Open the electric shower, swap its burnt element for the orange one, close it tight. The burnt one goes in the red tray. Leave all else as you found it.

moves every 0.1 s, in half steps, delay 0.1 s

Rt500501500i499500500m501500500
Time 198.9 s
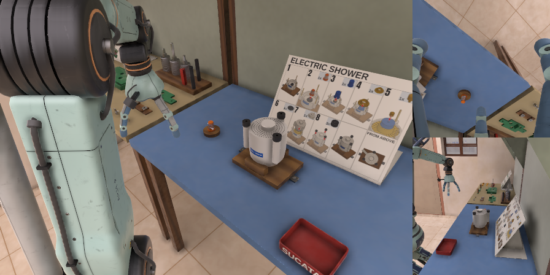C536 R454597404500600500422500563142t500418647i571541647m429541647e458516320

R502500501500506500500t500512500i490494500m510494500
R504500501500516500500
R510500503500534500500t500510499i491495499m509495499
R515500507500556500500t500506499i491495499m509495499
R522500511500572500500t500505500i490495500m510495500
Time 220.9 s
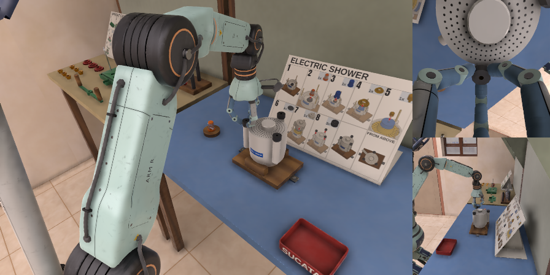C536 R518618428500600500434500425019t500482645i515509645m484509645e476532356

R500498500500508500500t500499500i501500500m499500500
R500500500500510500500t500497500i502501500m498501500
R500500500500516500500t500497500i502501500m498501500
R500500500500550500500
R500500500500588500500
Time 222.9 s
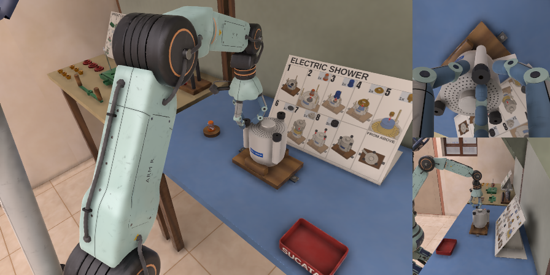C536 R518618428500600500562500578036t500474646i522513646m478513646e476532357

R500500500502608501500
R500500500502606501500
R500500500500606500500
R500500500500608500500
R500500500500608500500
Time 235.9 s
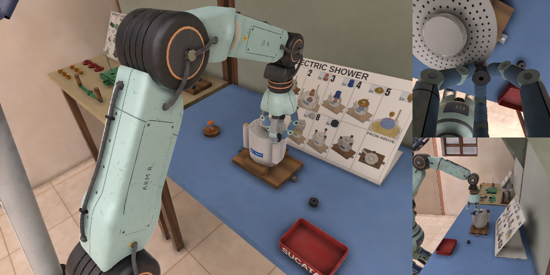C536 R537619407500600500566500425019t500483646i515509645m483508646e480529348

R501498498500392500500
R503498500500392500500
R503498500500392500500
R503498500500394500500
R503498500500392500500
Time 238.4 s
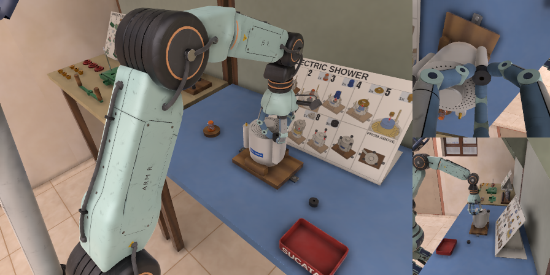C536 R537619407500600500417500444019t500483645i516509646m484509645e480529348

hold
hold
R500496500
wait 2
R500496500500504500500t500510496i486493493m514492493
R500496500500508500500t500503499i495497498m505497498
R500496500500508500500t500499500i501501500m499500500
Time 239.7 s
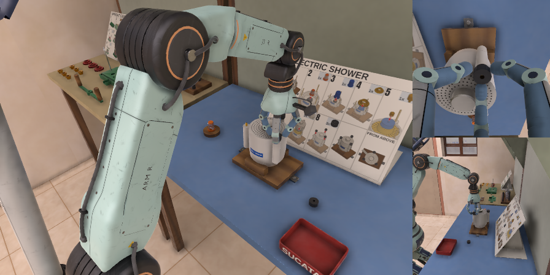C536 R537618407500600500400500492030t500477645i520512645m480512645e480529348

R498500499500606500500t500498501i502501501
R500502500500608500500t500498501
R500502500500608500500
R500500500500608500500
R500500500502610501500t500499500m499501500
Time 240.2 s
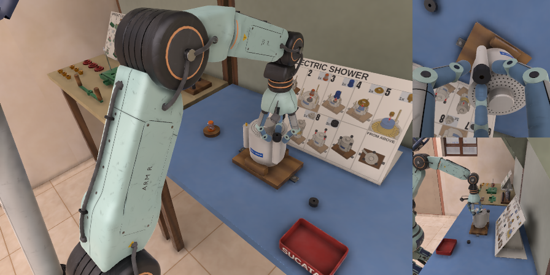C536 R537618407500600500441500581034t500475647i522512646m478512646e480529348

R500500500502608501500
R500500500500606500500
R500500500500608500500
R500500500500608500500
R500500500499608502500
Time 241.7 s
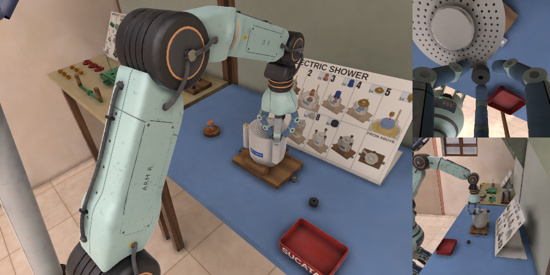C536 R537618407500600500568500426036t500474646i522512646m478513646e480529348

hold
R500500500500500500500
hold
Rt500506500i495497500m505497500
R500500500500496500500t500503499i498499499m502499499
R500500500500494500500t500508497i489494496m511494496
R500500500500494500500t500504500i496498500m503498500
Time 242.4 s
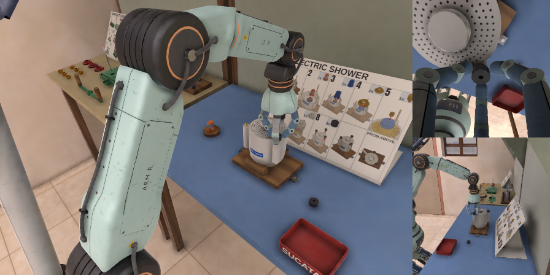C536 R537618407500600500566500425028t500478646i519511646m481512646e480529348

R500500500500494500500t500502501
R500500500500492500500t500503498i494496497m506496497
R500500500500486500500t500512494i484490490m516491490
R500502500500450500500t500515492i480488487m520489487
R500500500500412500500i482489488m519490489
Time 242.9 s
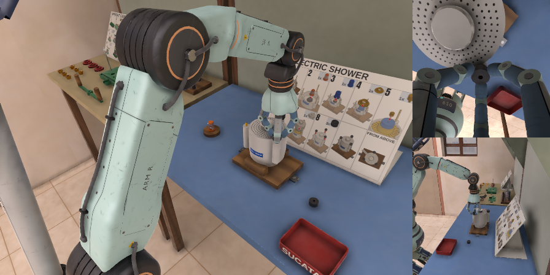C536 R537618407500600500575500434021t500481645i515509645m484509645e480529348

R500498500500396500500t500515492i481489488m519489488
R500498500500392500500t500517491i479487486m521487487
R500498500500392500500
R500498500500392500500
R500498500500394500500
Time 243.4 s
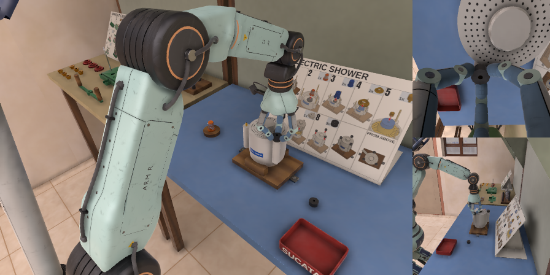C536 R537618407500600500596500527020t500481645i515508645m485509644e480529348

R500498500500392500500
R500500500500392500500
R501500498500392500500
R501498498500394500500
R501498498500392500500
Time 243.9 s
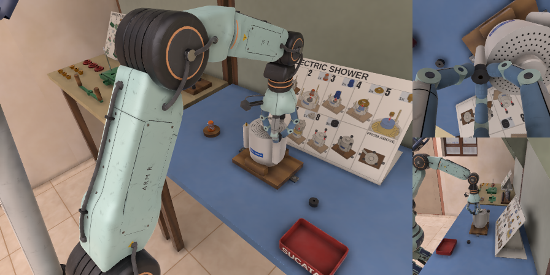C536 R537618407500600500527500596020t500481645i515508645m485509644e480529348

R501500498500392500500
R501500498500394500500
R501498498500392500500
R503498500500392500500
R503500500500390500500
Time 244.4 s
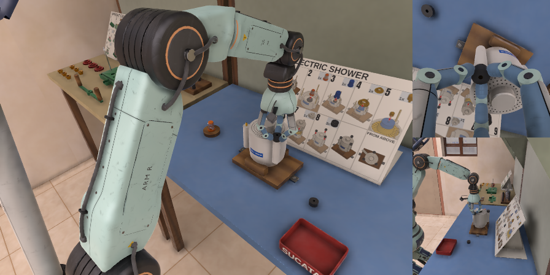C536 R536618407500600500432500573020t500482645i515508645m485509644e480529348

R503500500501392498500
R502500501501392498500
R502500501500392500500
R502500501500392500500
R502498501500400500500
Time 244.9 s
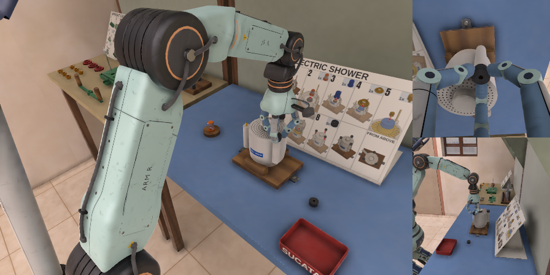C536 R536618407500600500402500478020t500482645i515508645m485509644e480529348

R502498501500440500500
R502500501500478500500
hold
hold
R502500501501506498500t500512494i483490490m516490491
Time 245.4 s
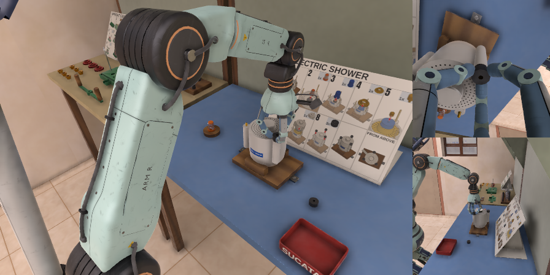C536 R537618407499600500418499443020t500482645i515508645m485509645e480529348

R502500501501510498500t500504498i494496497m506496497
R502500501500510500500t500499500i501500500m499500500
R502500501500518500500t500497500i502502500m497501500
R502500501500552500500
R500500500500588500500
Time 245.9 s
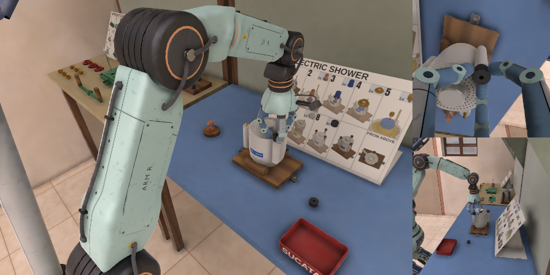C536 R537618407500600500410500456025t500479645i518510645m482511645e480529348

R499500502500604500500
R499500502500608500500
R500500500500608500500
R500500500500608500500
R500500500500608500500
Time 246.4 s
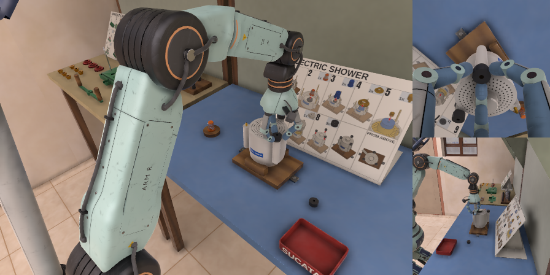C536 R537618407500600500414500551027t500478645i518510645m482511645e480529348

R500500500502608501500
R500500500502608501500
R500500500499608502500i502501500m499501500
R500500500499606502500t500498501i503501501m498501501
R500500500500606500500m498501501
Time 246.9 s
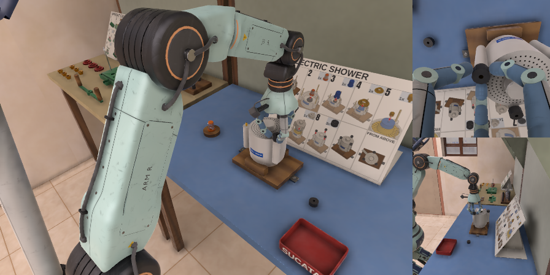C536 R537618407500600500499500600028t500478645i519511645m481511645e480529348

R500500500500608500500t500497501i502501501m498501501
R500500500500608500500i502501501m498501501
R500500500500608500500t500498501m498501501
R500500500500606500500
R500500500500606500500i501501500
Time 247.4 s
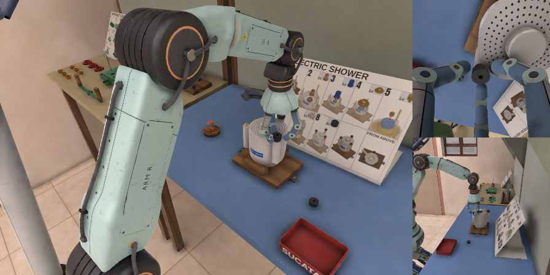C536 R537618407500600500586500552034t500475646i522512647m478513646e480529348

R500500500500606500500
R500500500500608500500
R500500500500608500500
R500500500500610500500
R500500500500608500500
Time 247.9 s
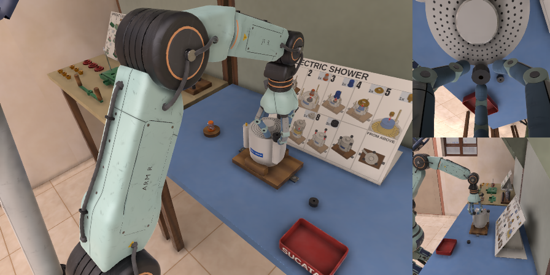C536 R537618407500600500589500454035t500474647i522513647m478513647e480529348

R500500500500608500500
R500500500500600500500
R500500500500562500500
R500500500500520500500
hold
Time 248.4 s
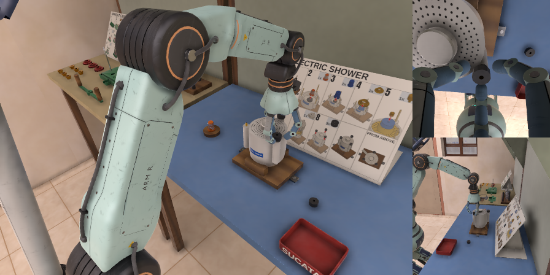C536 R537618407499600500530500405035t500474647i523513647m478513647e480529348

hold
hold
hold
R500502500
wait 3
R500500500500498500500t500511500i491495500m509495500
R500500500500496500500t500505498i493496497m507496497
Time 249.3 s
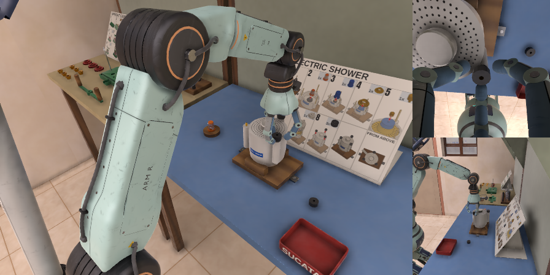C536 R537618407499600500530500405035t500474647i523513647m478513647e480529348

R500500500500494500500t500503500i497498500m503498500
R500500500500492500500i499499500
R500500500500492500500t500508497i491495496m510494495
R500500500500486500500t500516492i481489489m520488488
R500500500500452500500t500517491i479488486m523487486
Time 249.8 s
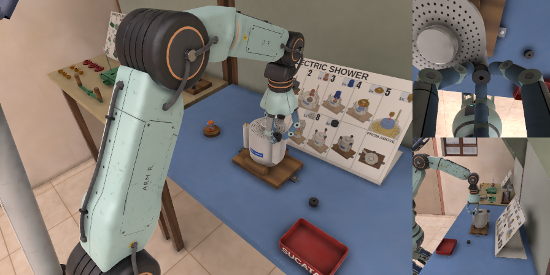C536 R537618407499600500536500407022t500481646i516509646m483510646e480529348

R500498500501414498500t500513494i483490490m518490490
R500498500501394498500t500514494m519490489
R500498500500394500500t500516492i481488488m522489487
R500498500500392500500t500518491i479486486m524488485
R500498500500392500500t500519490i478486485m525488484
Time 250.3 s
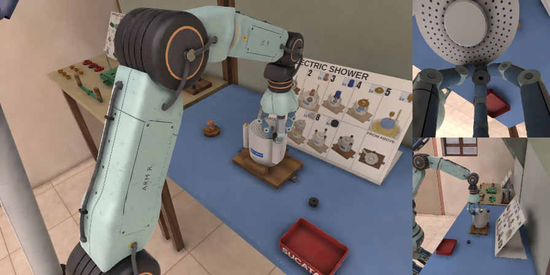C536 R537618407500600500590500457019t500483645i515509645m484508646e480529348

R500498500500392500500
R502498501500392500500
R503498500500390500500
R503498500500392500500
R502498501500392500500
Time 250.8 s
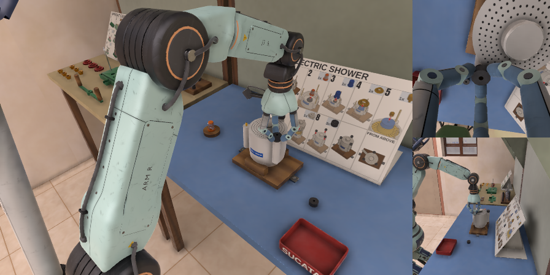C536 R537618407500600500584500555019t500483645i515509645m484508645e480529348

R502498501500394500500
R502498501501392498500
R502498501501390498500
R502498501500394500500
R502498501500394500500
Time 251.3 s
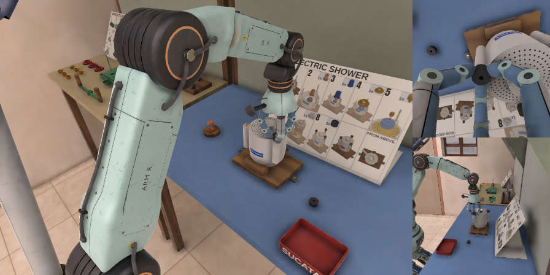C536 R537618407500600500496500600019t500483645i515508645m485508645e480529348

R502498501500392500500
R502498501500392500500
R502498501500394500500
R502498501500394500500
R500498500501392498500
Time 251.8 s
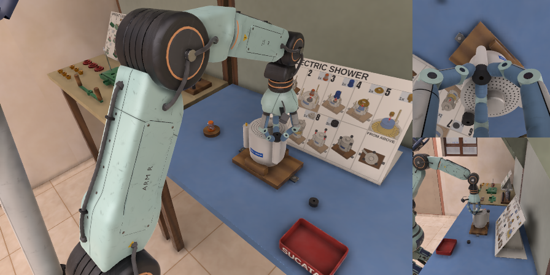C536 R537618407500600500413500549019t500483645i515509645m485509645e480529348

R500498500501394498500
R500498500500392500500
R500498500500398500500
R500498500500438500500
R500498500500478500500
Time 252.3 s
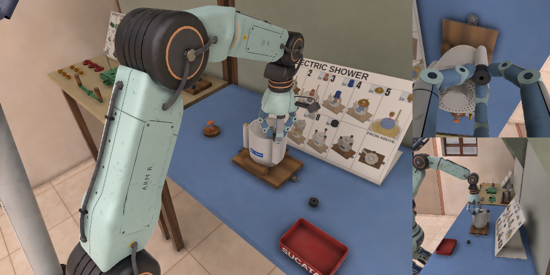C536 R537618407500600500412500452019t500483645i515509645m485509645e480529348

Rt500516491i480487487m522489487
Rt500513494i484490491m517492491
hold
hold
R500498500500504500500t500507497i491495496m509495496
R500498500500508500500t500500499i499500500m501500500
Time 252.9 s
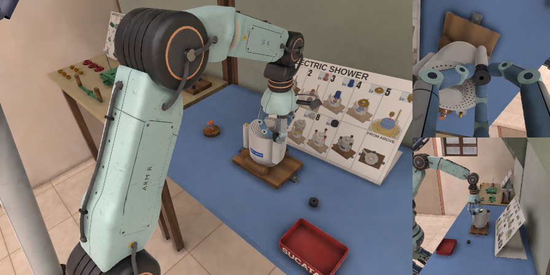C536 R537618407500600500417500445020t500483646i516509646m484509646e480529348

R500498500500508500500t500498500i502501500m498501500
R500500500500516500500t500496500i503502500m497502500
R500500500500552500500t500496500i503502499m496502499
R500500500500588500500
R500500500500604500500t500497500i502501500m497501500
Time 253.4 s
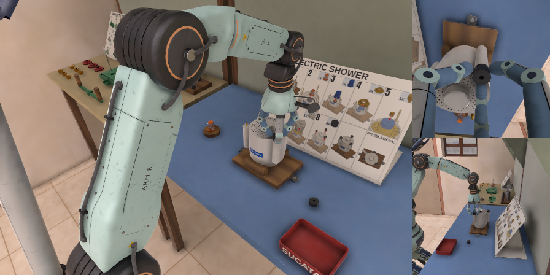C536 R537618407500600500404500472029t500478646i519511646m480512646e480529348

R500500500500608500500i502501501
R500500500500606500500t500498501i502501501
R500500500500608500500i502501501m499501501
R500500500499608502500
R500500500502608501500
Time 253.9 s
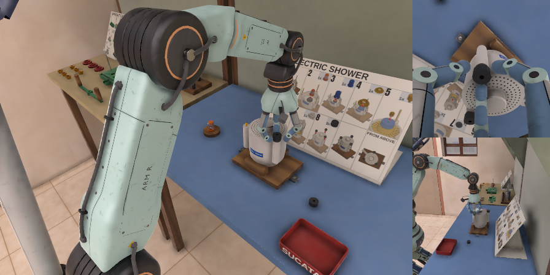C536 R537618407500600500426500567035t500475647i522512646m478513646e480529347

R500502500500608500500
R500500500500606500500
R500500500500606500500
R500500500500608500500
R500500500500608500500
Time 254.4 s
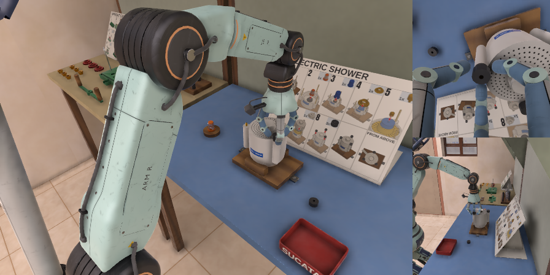C536 R537618407500600500519500598035t500475647i522513647m478513647e480529348

R500500500502608501500
R500500500502608501500
R500500500500608500500
R500500500500608500500
R500500500500608500500
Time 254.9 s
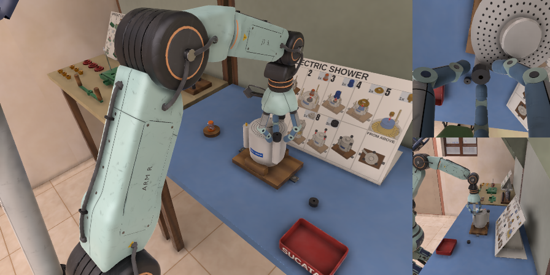C536 R537618407500600500594500534035t500475647i522513647m478513647e480529348

R500500500500608500500
R500500500500608500500
R500500500500608500500
R500500500500606500500
R500500500500608500500
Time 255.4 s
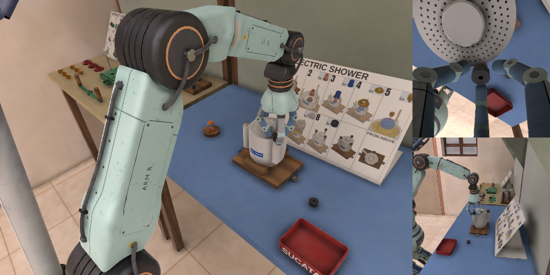C536 R537618407500600500577500436035t500475647i522513647m478513647e480529348

R500500500500600500500
R500500500500560500500
R500500500500520500500
hold
hold
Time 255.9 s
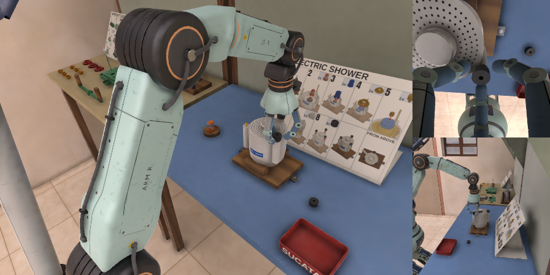C536 R537618407500600500529500404035t500475647i522513647m478513647e480529348

R500500500500496500500t500506500i495497500m505497500
R500500500500494500500t500503499i497498499m503498499
R500500500500494500500t500509497i488493495m512493495
R500500500500494500500t500505500i496498500m504497500
R500500500500492500500t500500501i501501501m498501501
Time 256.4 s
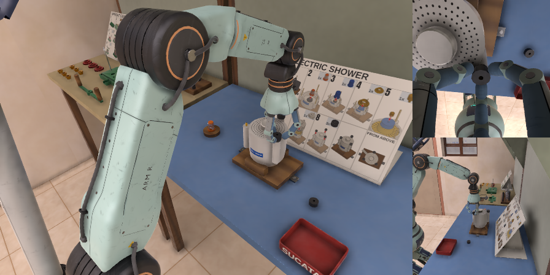C536 R537618407500600500533500406023t500481645i516509645m483510645e480529348

R500500500500486500500t500505498i493496497m508495496
R500502500500450500500t500513492i482490489m519489488
R500500500500412500500t500519489i476486484m525486483
R500498500500398500500t500518490i478486485m524488484
R500498500500392500500t500517491i480486486m524489485
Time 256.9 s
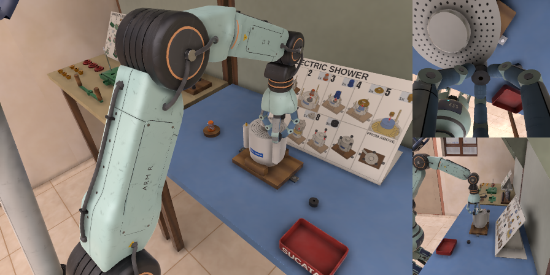C536 R537618407500600500573500432020t500482645i514509645m483508645e480529348

R500498500500392500500
R500498500500394500500
R500498500500392500500
R501498498500392500500
R501498498500392500500
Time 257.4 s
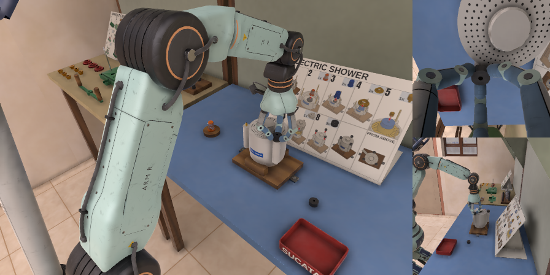C536 R537618407500600500596500527020t500482645i514509645m483508645e480529348

R501498498500394500500i480486486m524490486
R501498498500394500500
R501498498500390500500
R501498498500394500500
R502498501500392500500
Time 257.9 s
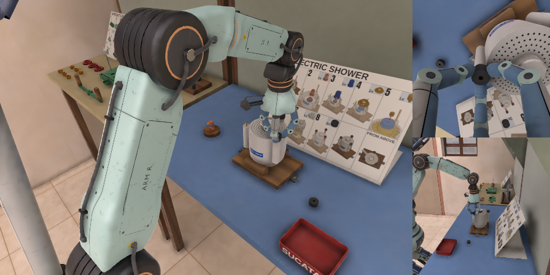C536 R536618407500600500526500596019t500482645i515509645m484509645e480529348

R502498501500392500500
R502498501500392500500
R502498501500394500500
R502498501501392498500
R502498501501392498500
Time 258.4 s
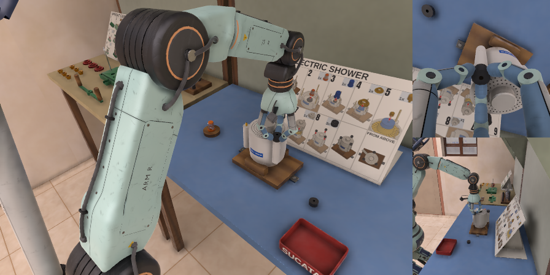C536 R537618407499600500432500573019t500482645i515508645m485509645e480529348

R502496501500390500500
R500498500500392500500
R500498500500394500500
R500498500500392500500
R500500500500400500500
